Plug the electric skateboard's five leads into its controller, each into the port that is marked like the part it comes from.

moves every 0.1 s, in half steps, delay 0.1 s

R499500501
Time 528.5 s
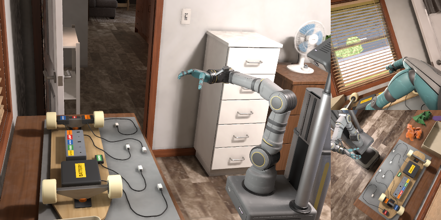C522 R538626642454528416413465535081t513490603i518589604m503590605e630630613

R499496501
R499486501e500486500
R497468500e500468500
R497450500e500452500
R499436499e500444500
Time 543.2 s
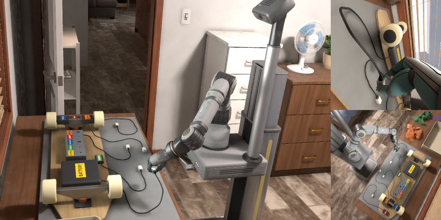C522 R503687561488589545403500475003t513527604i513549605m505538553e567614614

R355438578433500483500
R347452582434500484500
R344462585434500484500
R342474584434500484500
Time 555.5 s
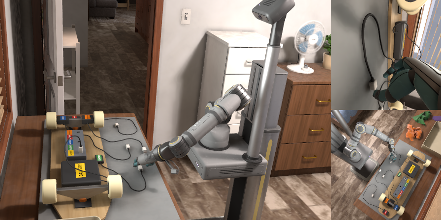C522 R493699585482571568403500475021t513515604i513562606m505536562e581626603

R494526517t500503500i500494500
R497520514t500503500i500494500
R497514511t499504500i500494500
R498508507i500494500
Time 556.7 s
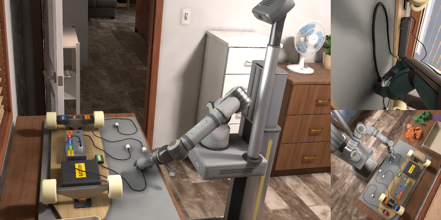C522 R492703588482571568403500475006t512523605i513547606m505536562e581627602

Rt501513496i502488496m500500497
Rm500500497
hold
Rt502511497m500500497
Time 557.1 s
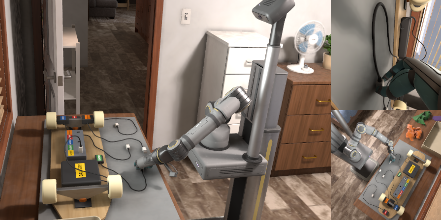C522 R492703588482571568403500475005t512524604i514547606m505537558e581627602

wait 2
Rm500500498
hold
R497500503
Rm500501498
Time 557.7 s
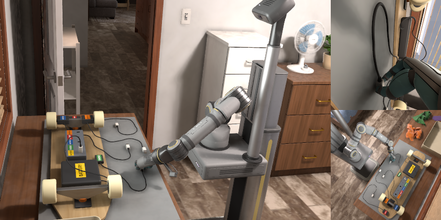C522 R492703588482571568403500475005t512524604i514546606m505537554e581627602

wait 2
R496484504499500499500t502517495i503483493
R494466505493500498500t502519494i503482492
R488446508483500496500
R481432509472500493500t503519494
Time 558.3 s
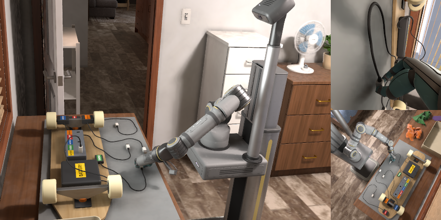C522 R491701588483572567403500475005t512524604i514546606m505538553e581626603

R468422515458500490500
R452414522450500486500i502482492
R431412531440500484500
R411416535436500483500
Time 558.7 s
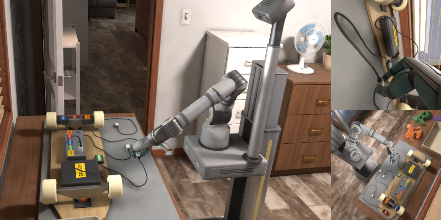C522 R487689590487586549403500475005t512524604i515546606m505538553e577615613

R393426540433500483500
R382434545431500484500
R372446549431500484500
R366456552430500485500
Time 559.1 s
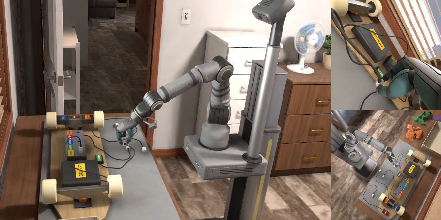C522 R471678595497599515403501475005t512524604i514546606m505538553e565605628

R363472552430500485500
R365486550430500485500
R372500546431500484500
R382512542431500484500
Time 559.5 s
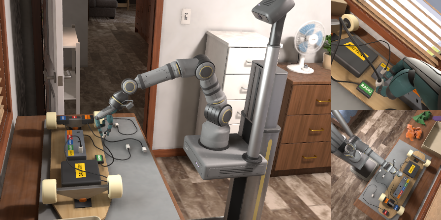C522 R450673601506597478403501475005t512524604i514546606m505538553e548607637

R399520538436500486500
R415528531440500487500
R434532525448500488500
R448534520455500489500t505519494
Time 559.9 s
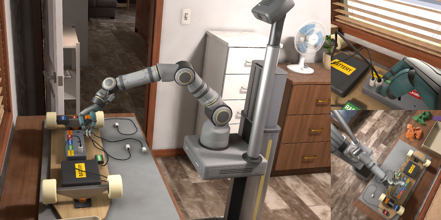C522 R434676606514584447403500475005t512524604i514546606m505538553e530618645

R461536517466500493500
R468538513476500495500
R478538509486500497500
R487536504e482530501
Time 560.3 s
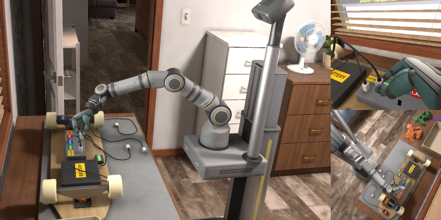C522 R427681608517572433403500475005t514524605i514546606m505538553e520628650

R494524503
hold
hold
hold
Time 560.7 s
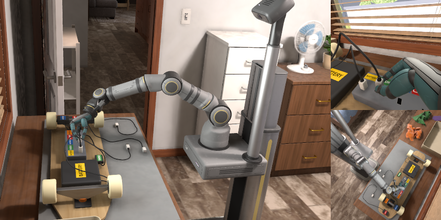C522 R426685608518571431403500475005t514524605i514546606m505538553e518632650

hold
hold
Rt502519493
hold
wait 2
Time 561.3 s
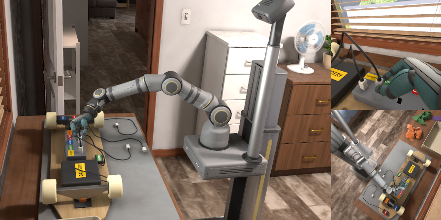C522 R426685608518571431403500475005t514525604i514546606m505538553e518632650

R500500500497500506500
R500502500494500508500
R500506500
R500508500497500506500
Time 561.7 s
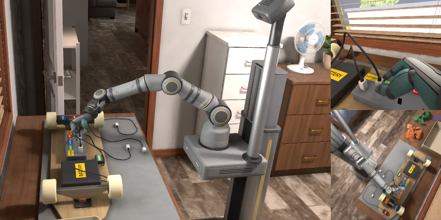C522 R426685608516570430403497475005t514525604i514546606m505538553e518631651

R500510500t501518494
R500512500
R501512501
R501512501
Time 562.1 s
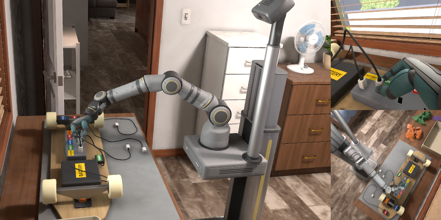C522 R426687608515570430403495475005t513525604i514546606m505538553e518632651

hold
R499506501
hold
hold
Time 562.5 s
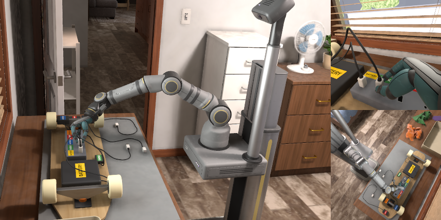C522 R426688608515570430403495475005t514525604i514546606m505538553e517632652

hold
hold
R500504500510502502500t501517495i502483493
R500506497520502504500t501516495i502485493
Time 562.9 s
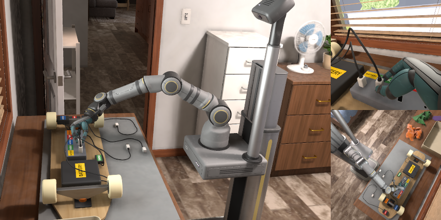C522 R426688608515570430403495475005t514524604i514546606m505538553e517632652

R502504496532502509500t501514496i501486494
R502504493542502510500
R500500494546502512500t500513496i501487495
R500502494550502511500
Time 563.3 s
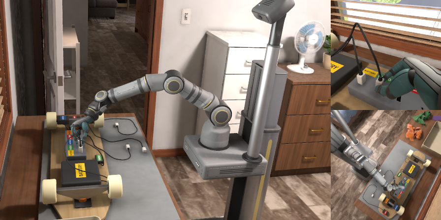C522 R426689608511581442403495476005t515525604i514547606m505538553e519629648

R500500494552502512500t500512497
R503500494552502512500t499512497i502488496
R502500493552502512500
R502500493549502512500t499512497
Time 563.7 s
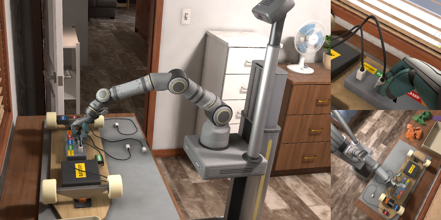C522 R426689608504594467403496475005t515525604i513547606m505538553e523626640

R500500497536502510500
hold
R499502501
hold
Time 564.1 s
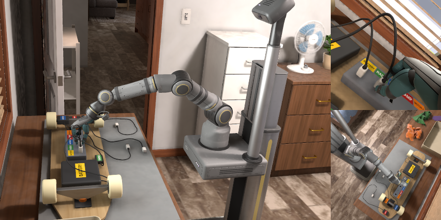C522 R426689607499599484403495475005t514524604i513547606m505538553e527625633

hold
Rt499516495i503484494m500500501
R500504503t501527489i506474486
R500510503501500501500t503538480i508464475
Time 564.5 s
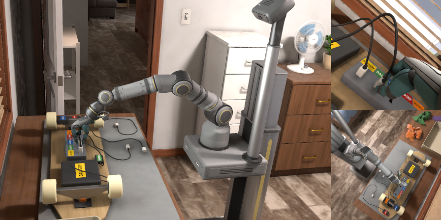C522 R426689607499599485403495475005t514524604i515546606m505538553e527625633

R503516503500500503500i507464474
R503520503500500506500t505538479i508464475
R503526503498500507500m500500499
R501526504
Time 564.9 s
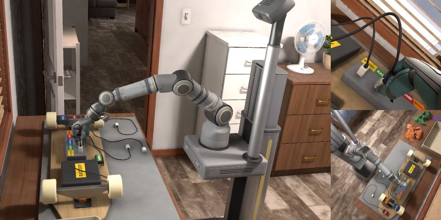C522 R426690607496599485403493475004t513525604i514546606m505538553e527625633

R500524503498500504500
R500526503
Rt505536480i509462473
hold
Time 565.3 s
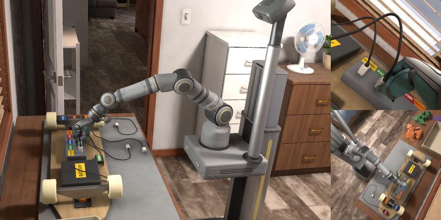C522 R426690607493598484404489476003t513526604i514546606m505538553e528624634

hold
R499518501
R499510501
R499504501
R498498504
R498494504
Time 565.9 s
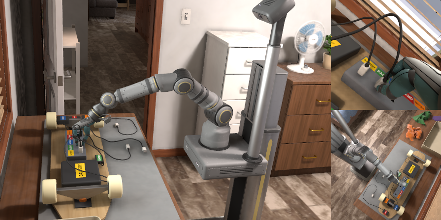C522 R426690607494598484404490475003t513526604i514546606m505538553e528624634

R498494504
R500494503
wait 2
R499498501t503529487i506470482
R499502501t501510497i502489496
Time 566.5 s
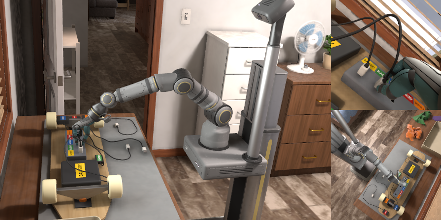C522 R426690607494599484404490475003t513526604i514546606m505538553e528623634

Rt500499500i500501500
R500498503t500499500
R500492503t500499500i499502500
R501482504t500499500
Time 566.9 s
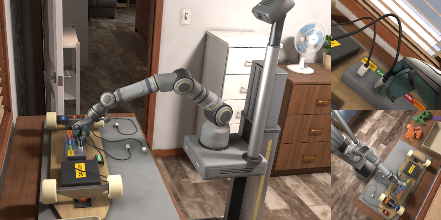C522 R426690608494599484404490475007t513523604i514549606m505538553e528623634

R504472504t500496499i499506499m500500501
R505462506t500490500i499514498m500500502
R510454508t500487500i500518498m500499506
R514446512i500514500m500499504
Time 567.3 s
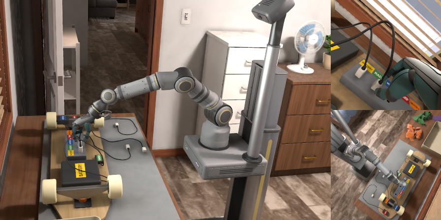C522 R427686608494599484404490475017t512517604i513557605m505537554e529622634

R521444514504502507500t500495500m500499506
R529444517506504516500t500499500m500500505
R537446517513506526500
R549450521518508532500
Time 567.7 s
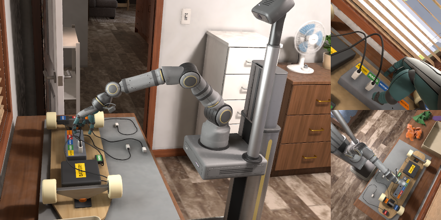C522 R430677610489598486404486476029t512510604i513568605m505536561e534617635

R564458523525510534500i500499500
R578470526529510535500
R589486530534510531500
R596502531537508526500
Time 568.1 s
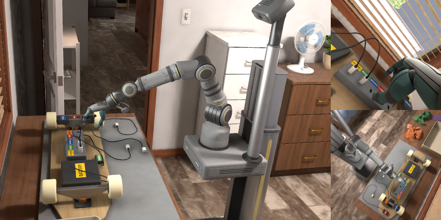C522 R440670614470595500407471478029t512511604i513568605m505537562e548608634

R605518532542510519500
R616536532550510511500
R620548534558512504500
R615560531563512494500
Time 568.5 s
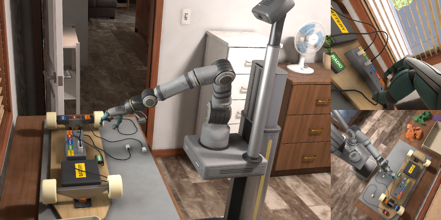C522 R457675620462589524409467475029t512511604i513567605m505537562e567607624

R598568527562512485500
R574572522559512476500
R553570517551512473500
R533562510542512472500
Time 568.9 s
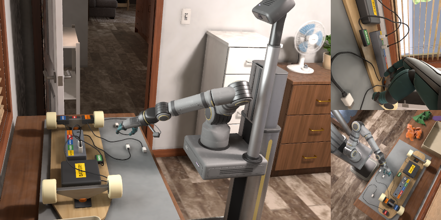C522 R472685625470579554405483472029t512511604i513567605m505537562e583622606

R522554507531510477500
R513550505519506485500
R507540505
R503526503
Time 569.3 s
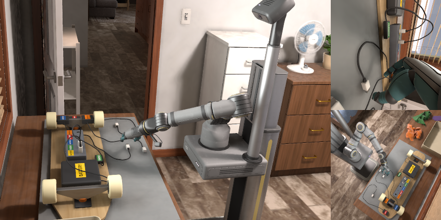C522 R477694627482571568403499475029t512511604i513567605m505537562e584632599

hold
hold
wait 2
R498508507t500505500i500495500
R497516514500500497500
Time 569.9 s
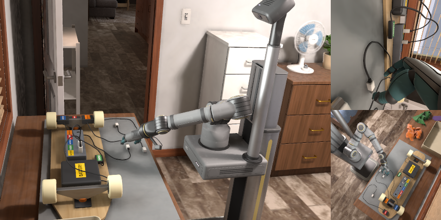C522 R477696627482571568403499475029t512511604i513567605m505537562e583634598

R495526518t500505500i500495500
R493530520t500504500i500494500
R495528518t500504500i500494500
R496526517i500494500
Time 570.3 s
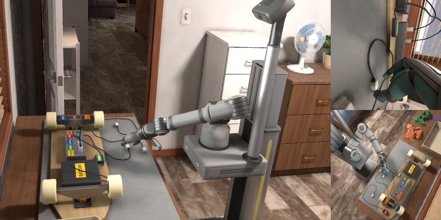C522 R476699629483571569403500475021t512516604i513561606m505537562e581634598

R497520514t500503500i500494500
R497514511t500504500i500494500
R497508508i500494500
Rt500504500i501494500
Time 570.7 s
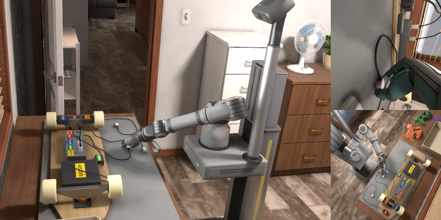C522 R476703631483571568403501475013t513520604i513554606m506537562e579635597

Rt500504500i501494500
R499500501t500504500i501493500
Rt500504500i500496500
Rt500502499i500495498
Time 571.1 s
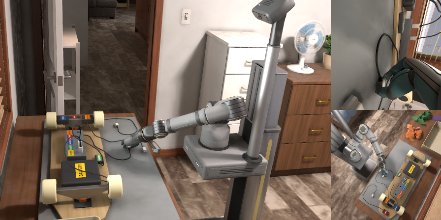C522 R476704632483571568403501475007t513523604i513549606m505537562e579635597

Rt501507498i502491496m500500498
Rt501511497i502489495m500500497
Rt501513497i501492496
Ri501492496m500500497
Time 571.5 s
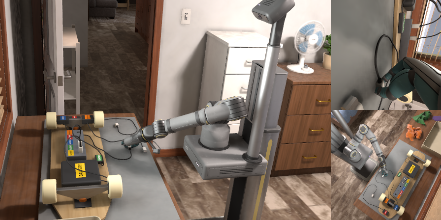C522 R476704632483571568403501475006t512522605i514545606m506537560e579635597

hold
Rm500500497
hold
hold
Rt502510497i502490496m500500498
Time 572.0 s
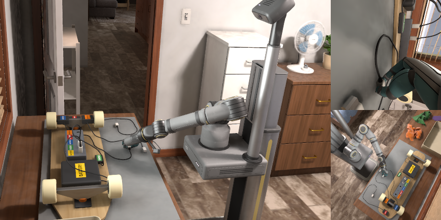C522 R476704632483571568403501475005t512524604i513547606m506537556e579635597

hold
hold
R497500503m500500498
hold
hold
R499500501
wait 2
R499482501497500500500t501515496i502485494m500501500
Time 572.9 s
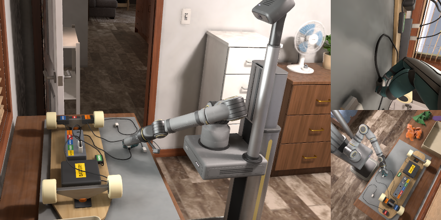C522 R476704632483571568403501475005t513524604i514547605m506537553e578635597

R496462501493500498500t502517495i503484493
R489438502482500495500t502518495i503483493
R481424503468500491500t502518494
R466412504455500489500
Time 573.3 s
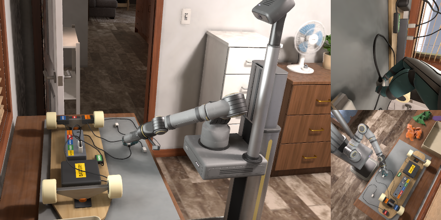C522 R475699631483573566403501475005t513525604i514547605m506538553e578630600

R450406505444500486500i502482492m500500499
R429404505437500484500
R409406504432500481500e406420640
R394414505430500483500e394458615
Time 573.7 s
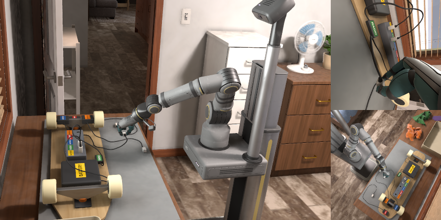C522 R469686631490589544403501475004t512525604i514547606m506538553e570611618

R384422503429500484500e387492584
R378438500427500485500e377522558
R374454498424500485500e365546545
R376476497423498484500e358568543
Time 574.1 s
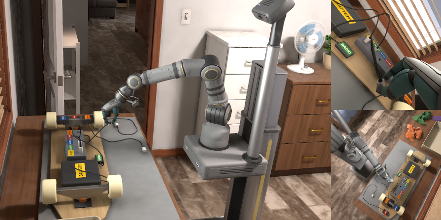C522 R452673630500600507403502475005t512525604i513547606m506538552e552607633

R378492497422498482500
R391510499424500482500
R404522501427500482500
R426534502431500484500t504517494
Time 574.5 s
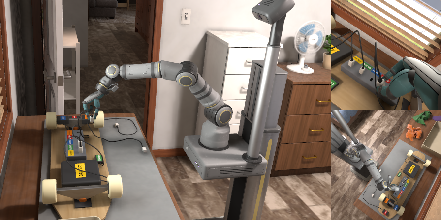C522 R433669628509594467403501475005t512525604i513547606m506538552e530619640

R443542503437500484500
R465554497451500488500
R479564489465502491500
R496560471
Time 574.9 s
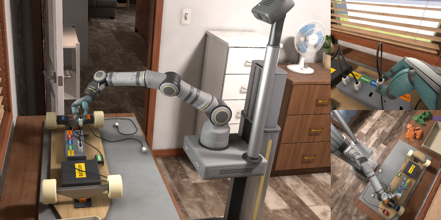C522 R423674627517576438403500474005t513525604i513547606m506538552e516634651

R505550458
R509536457
R509528465
R507520480
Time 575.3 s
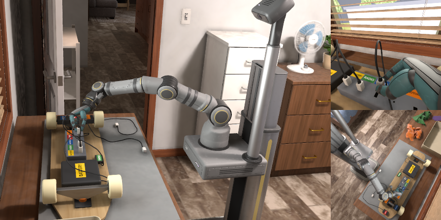C522 R422682622518571431403500475005t514525604i513547606m506538552e515637651

hold
hold
hold
hold
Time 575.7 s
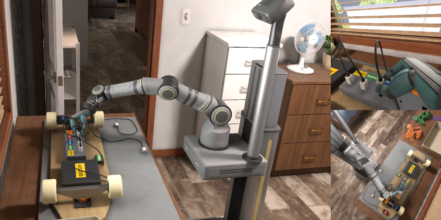C522 R423685619518571432403500475005t514525604i513547606m506538552e515637649

R501502501497500506500
R500504503494500511500t501517495
R500506503492500512500
R500506503
R501508501
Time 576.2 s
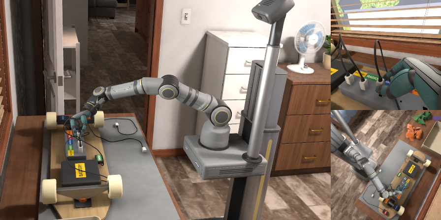C522 R423686619515570430403495475005t513525604i513547606m506538552e516636650

R500510500
R500512500
R500512500
R500512500
